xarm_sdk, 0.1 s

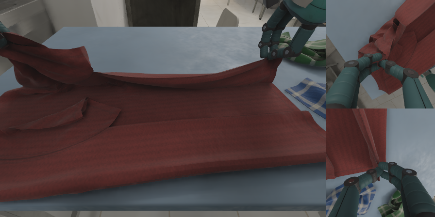R 528 -240 885, 26 0 -96, 96 10 26, 0, tips 0 -4 142, 12 4 144, -12 6 145. L 411 226 965, 34 0 -94, -63 -74 -23, 0, tips 0 5 142, 12 -5 144, -12 -7 145. Base. Head 0 45. Camera 190 0 1048, 71 0 -70, 0 -100 0
right.set_servo_cartesian([527.7, -239.8, 884.7, 164.8, 1.3, 95.5])
right.set_gripper_position(0)
right.move_thumb(0.0, -3.5, 142.4)
right.move_index(11.5, 3.7, 144.0)
right.move_middle(-11.5, 5.9, 144.7)
left.set_servo_cartesian([410.5, 225.7, 964.9, -166.2, -14.7, -43.8])
left.set_gripper_position(0)
left.move_thumb(0.0, 5.1, 142.3)
left.move_index(11.5, -4.8, 144.1)
left.move_middle(-11.5, -7.0, 144.6)
base.move(0.0, 0.0, 0.0)
head.move(-0.1, 44.7)

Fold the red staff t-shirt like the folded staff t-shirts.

right.set_servo_cartesian([519.9, -239.8, 878.2, 163.6, 1.5, 95.5])
right.move_thumb(0.0, 13.0, 132.2)
right.move_index(11.5, -8.5, 137.8)
right.move_middle(-11.5, -9.2, 137.3)
left.set_servo_cartesian([395.7, 225.3, 950.1, -165.2, -14.4, -46.6])
left.move_thumb(0.0, -11.5, 133.0)
left.move_index(11.5, 8.2, 137.4)
left.move_middle(-11.5, 7.3, 137.5)
